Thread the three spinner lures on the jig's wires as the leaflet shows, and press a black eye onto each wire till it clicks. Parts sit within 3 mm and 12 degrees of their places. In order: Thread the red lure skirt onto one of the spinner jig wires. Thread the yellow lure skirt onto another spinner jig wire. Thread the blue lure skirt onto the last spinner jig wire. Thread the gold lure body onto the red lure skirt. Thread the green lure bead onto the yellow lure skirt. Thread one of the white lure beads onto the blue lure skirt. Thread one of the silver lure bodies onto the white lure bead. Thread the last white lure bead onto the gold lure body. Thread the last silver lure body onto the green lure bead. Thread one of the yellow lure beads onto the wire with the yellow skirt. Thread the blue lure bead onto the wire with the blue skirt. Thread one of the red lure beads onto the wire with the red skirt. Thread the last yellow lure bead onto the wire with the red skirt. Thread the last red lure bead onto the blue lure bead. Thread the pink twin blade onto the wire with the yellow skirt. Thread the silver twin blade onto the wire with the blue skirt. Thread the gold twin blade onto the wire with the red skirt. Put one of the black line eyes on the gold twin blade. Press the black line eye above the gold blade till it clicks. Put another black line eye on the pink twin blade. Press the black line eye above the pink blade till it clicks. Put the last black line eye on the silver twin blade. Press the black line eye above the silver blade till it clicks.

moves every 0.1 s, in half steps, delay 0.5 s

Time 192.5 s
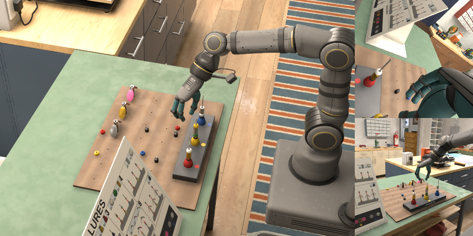C542 R509771552500600500420500440022t512522605i520557605m505557605e601708549

R439544488
R466524494
hold
hold
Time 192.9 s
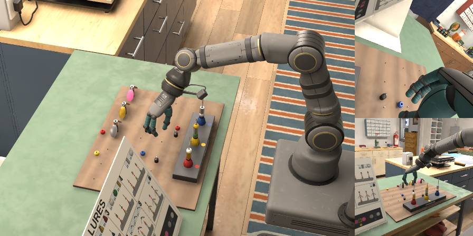C542 R490783548501600500420501440022t512522605i520557605m505557605e582713551

hold
hold
R500510502
R500524502
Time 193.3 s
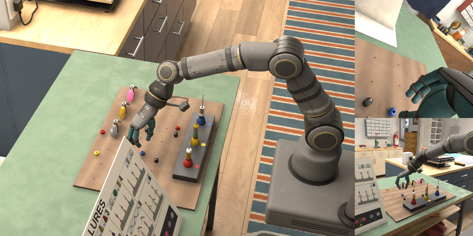C542 R482789546500600500420500440022t512522605i520557605m505557605e574717551

R501540502
R501550502
R501548502
R500542502t501503500i500497500m500498501
R500530500t501506500i500494500m500496501
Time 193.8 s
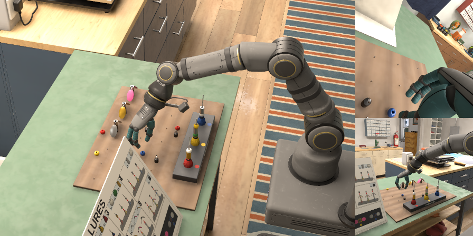C542 R482790546500600500420500440022t512522605i520557605m505557605e574718551

R500518500m500496500
Rt500505500i500494500m500494500
Rt500505500i500494500m500494500
Rt500505500i500494500
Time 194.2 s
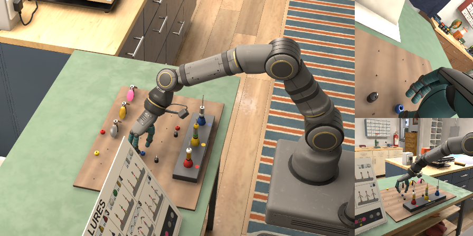C542 R482797547500600500420500440022t512522605i520557605m505557605e572719552

Rt500500499i500498500m500494500
Rt500504499i499497499m500498499
Rt501509497i499496498m500497498
Rt501509498i499497499m500499498
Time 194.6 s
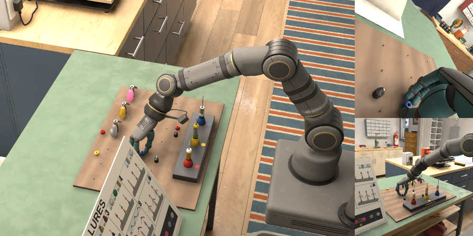C542 R482800546500600500420500440011t513528605i520551606m505551606e571720553

R500498502t501507498i499498499
R501482502500504500500
R505464505500508500500
R524444518500522500500i499496499
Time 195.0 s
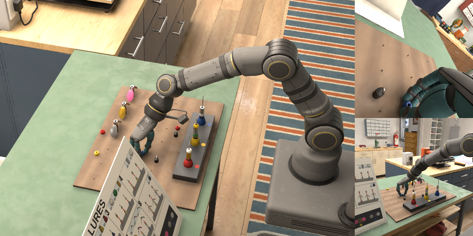C542 R482800546500600500420500440008t513528605i520548606m505548606e571720553

R548432532500534500500m500497499
R567430545500546500500
R580432554500550500500t500506498
R583436557500552500500t500507498i499495498
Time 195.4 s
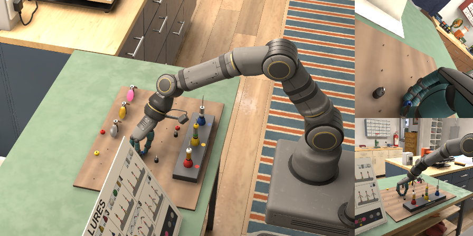C542 R482799547500600500419500441007t513529604i520549606m505549605e572719552

R585436559500552498500
R585438559500552498500m500496498
R585438559500552498500t501507498
R585438559500552498500
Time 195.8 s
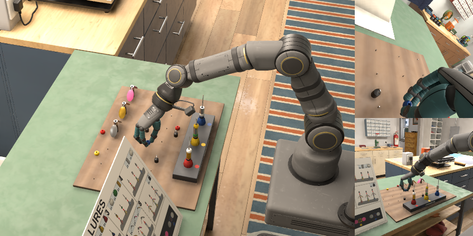C542 R489789551499600500410500457007t513529604i520549606m505549605e585712550

R586436560500552498500
R585436559500552498500
R583438559500552500500
R572446550500546498500
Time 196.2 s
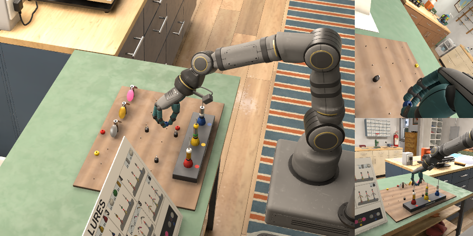C542 R503779560499600500401499484007t512529604i520548605m505549605e602708549

R558458541500536498500
R537474527500524498500
R517486514
hold
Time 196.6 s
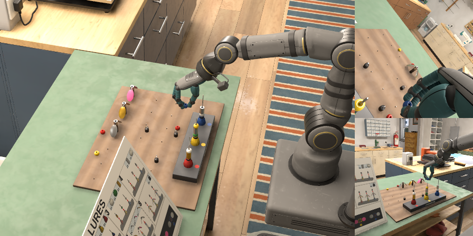C542 R516769570500600500401500512007t512529604i520548605m505549605e618708547

hold
hold
R500500502
R500506502
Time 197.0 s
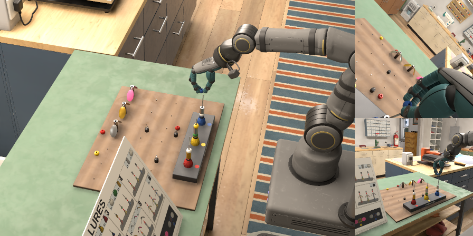C542 R525763576499600500405500530007t512529604i520548605m505549605e624709544

R500514502
R498522500
R498526500
R498526500
R500526502
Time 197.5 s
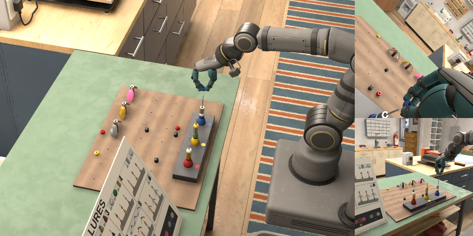C542 R525763576500600500405500532007t512529604i520548605m505549605e624709543

R500536502
R500548502
R500556502
R498552501
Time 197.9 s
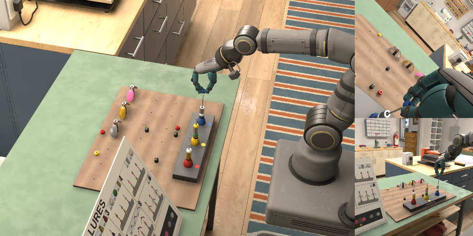C542 R525766576500600500405500532007t512529604i520548605m505549605e624709544

R498540501t501504499i500498499m500499499
R498526500t500499500i500500501m500499500
R500516502i500501500m500501500
Rt500498500i500502500m500502500
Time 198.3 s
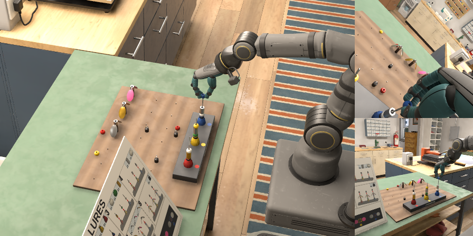C542 R525772576500600500405500532007t512529604i520548605m505549605e623709544

R500504502t500498500i500503499m500503500
Rt500497500i500503500m500503500
Rt500494500i500508500m500507500
Rt500496500i500506500m500505500
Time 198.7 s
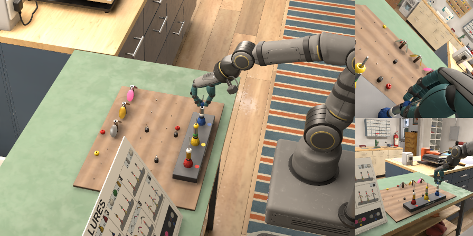C542 R525778576500600500405500532008t512528605i520549606m505549605e621709544

Rm500504500
hold
R500496500
R500482500500502500500
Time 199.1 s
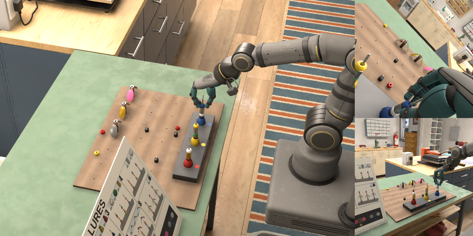C542 R525779576500600500405500532014t512525605i520551605m505552605e621709544

R498462500500506500500
R498430501500518500500
R489406502500532500500
R459424498500542500500
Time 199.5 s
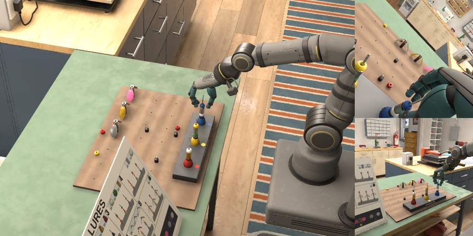C542 R525779576500600500405500532022t512522605i520557605m505557605e621709544

R427464495500548500500
R414526492500548498500
R419574493500550500500
R437608495502548500500
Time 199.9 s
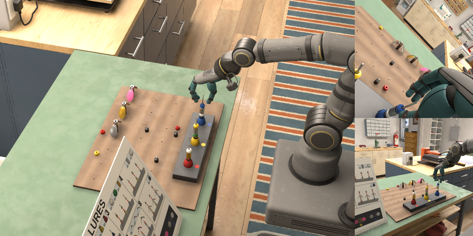C542 R525770576500600500408500539022t512522605i520557605m505557605e623709542

R451620497501548502500
R467606498501540502500
R482582498501530502500
R492550498
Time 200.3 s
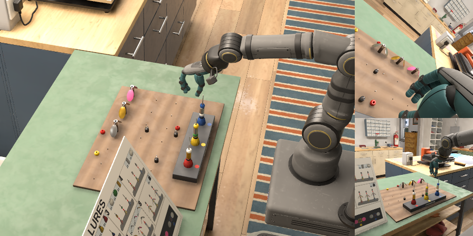C542 R514769575501600500421501561022t512522605i520557605m505557605e611708543

R498524500500508502500
hold
R500502502
hold
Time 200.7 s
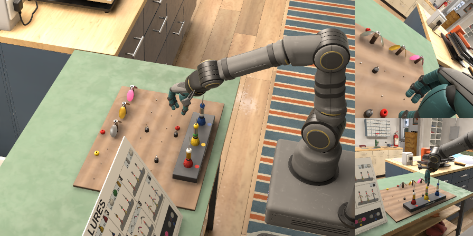C542 R508786574501600500437500578022t512522605i520557605m505557605e598708549

hold
R500512500
R500524500
R500540500
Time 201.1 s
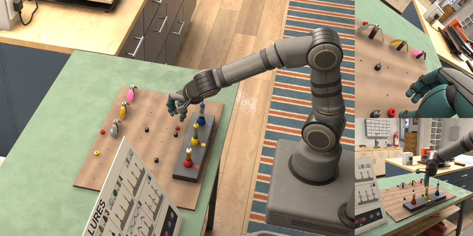C542 R507789574500600500440500580022t512522605i520557605m505557605e596709549

R500550500
R500550500
R500544500t501504500i500497500m500497500
R500530502t501506500i500495500m500495500
R500518502t500506500i500495500m500495500
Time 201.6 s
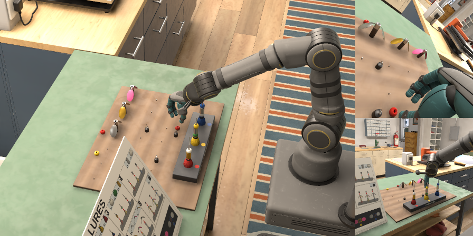C542 R507792574500600500440500580022t512522605i520557605m505557605e595709550

R500510502t500506500i500495500m500495500
Rt500505500i500495500m500495500
Rt500505500i500495500m500495500
Rt500501500i500497500m500499500
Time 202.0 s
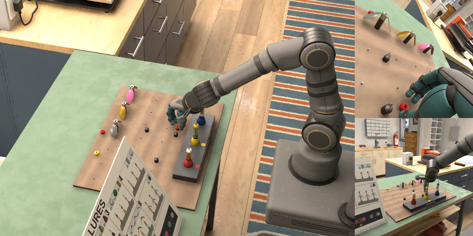C542 R507799574500600500440500580018t513525605i520555605m505555605e591710551

Rt500505498i499498499m500498499
Rt501509497i499497499m500497498
R500492500i499497498
R500476500500498500500t501509497i499495498m500496498
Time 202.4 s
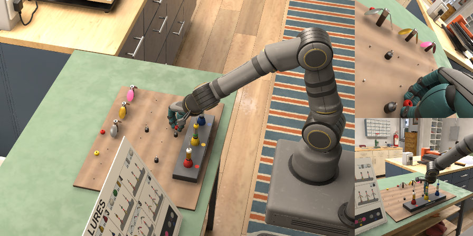C542 R507800574500600500440500580008t513529605i520550606m505550606e591710552

R500456490500488500500
R505436472500474500500
R509424453500462500500
R511418439500456500500
R512420431500454500500
R512422425500452498500
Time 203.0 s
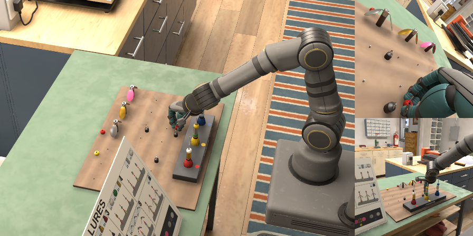C542 R507799574500600500440500580007t513530605i520549605m505550605e593710551

R512422423499452498500
R512422423498452500500
R512424423498452500500
R513426421498450500500
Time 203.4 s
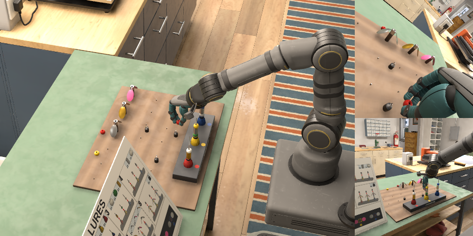C542 R509787567500600500425499567007t513530604i520549605m506550605e603708546

R514434417500450500500
R515446411500450500500
R515462413500456500500
R512478425498464500500
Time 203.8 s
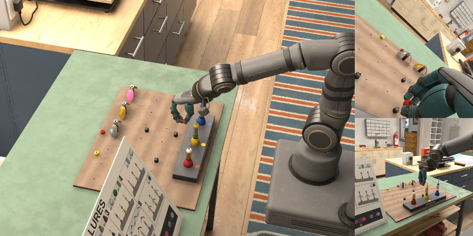C542 R511775554500600500411500545007t513530604i520549605m506550605e612708542

R509488447498476500500
R505494470498486500500
hold
hold
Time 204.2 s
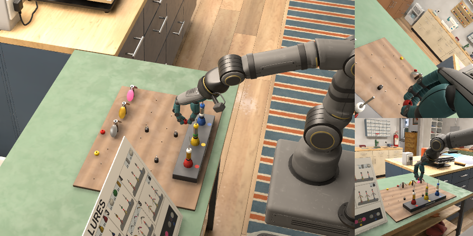C542 R513765541499600501402499520007t513530604i520549605m506550605e618708542

hold
hold
R500510500
R500518500
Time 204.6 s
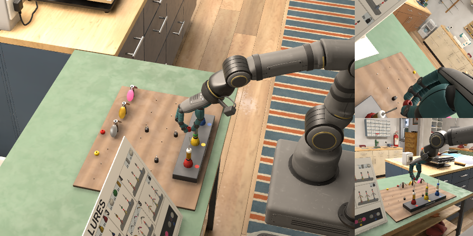C542 R515763532499600500400499506007t513530604i520549605m506550605e619708543

R500526500
R500528502
R500528502
R500528502
R500540502
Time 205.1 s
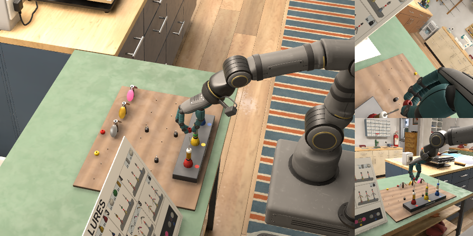C542 R515763532500600500400500506006t513530604i520549605m506550605e619708543

R500552502
R500554502
R500546500t500506498i499497499m500497499
R500534500t500502500i500499500m500499500
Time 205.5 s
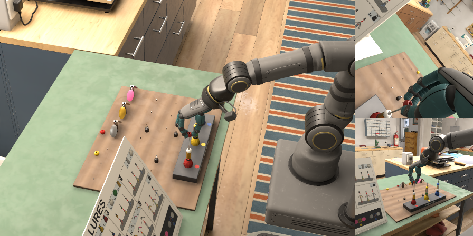C542 R515768532500600500400500506006t513530604i520549605m506550605e618708543

R500520502t500499500i500501500m500501500
R500512502t500499500i500501500m500501500
Rt500498500i500502500m500502500
Rt500498500i500503500m500503500
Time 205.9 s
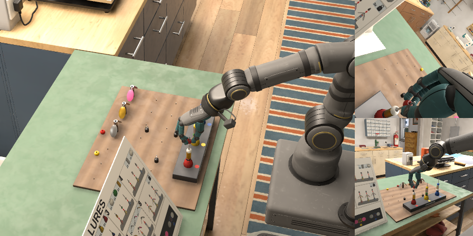C542 R515775532500600500400500506007t513530604i520549605m506550605e617708543

Rt500494500i500506500m500506500
Rt500494500m500506500
Rm500504500
hold
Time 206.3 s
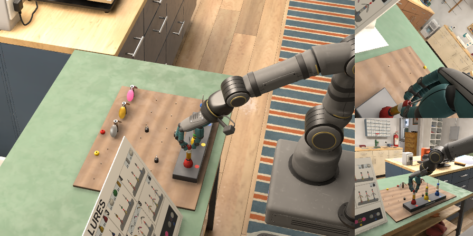C542 R515779532500600500400500506010t512528605i520551605m506551605e616708543

R498490501
R498472501
R495444503
R488412505
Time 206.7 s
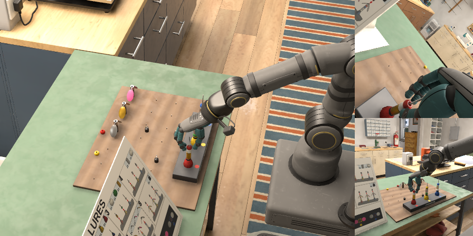C542 R515779532500600500400500506020t512523605i520556605m506557605e616708543

R464406514
R428430528
R394470540500500498500
R375508548
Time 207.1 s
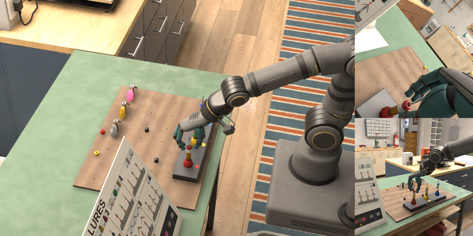C542 R515777532500600500400500506023t512522605i520557605m506557605e617708543

R371538549
R375558550
R380570547
R382576548
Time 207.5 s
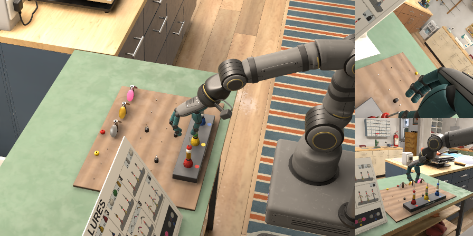C542 R509764534500600500400500506023t512522605i520557605m506557605e610708544

R382580546
R385580544
R396572539
R416558531
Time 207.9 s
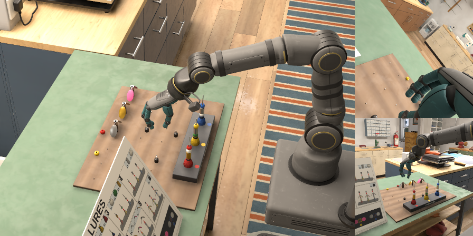C542 R489769541501600500400501506023t512522605i520557605m506557605e590710548

R443538521
R470522513
hold
hold
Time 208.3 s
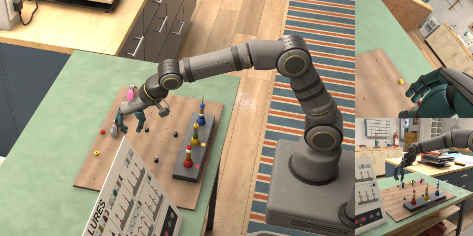C542 R470781548501600500400501506023t512522605i520557605m506557605e571719552

hold
hold
R500498500 B504503500
B513510500
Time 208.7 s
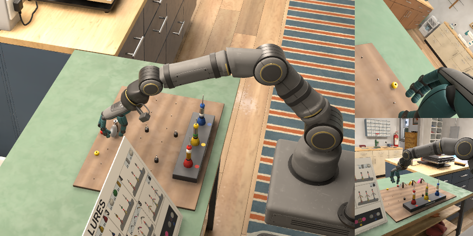C542 R461787552501600500400501506023t512522605i520557605m506557605e564725554

B523519500
B527523500
B523519500
B512509500
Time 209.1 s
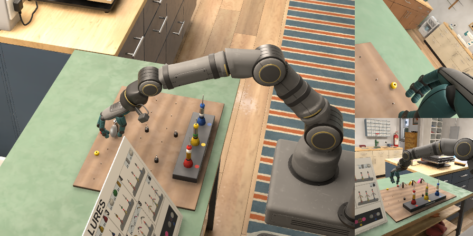C542 R461787552500600500400500506023t512522605i520557605m506557605e564725554

hold
hold
hold
hold
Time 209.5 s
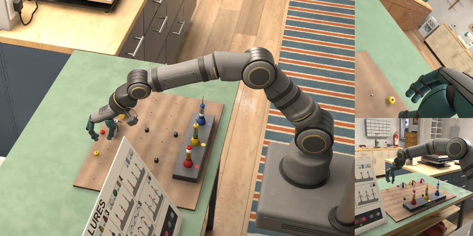C542 R450788546500600500400500506023t512522605i520557605m506557605e553725548

hold
hold
R500512500
R502528500
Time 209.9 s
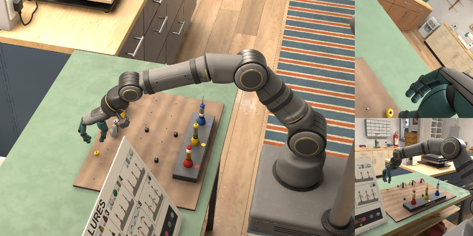C542 R449787546500600500400500506023t512522605i520557605m506557605e552725548

R502548500
R501558502
R501558502
R500550502t500504500i500497500m500497500
R500534500t500506500i500495500m500495500
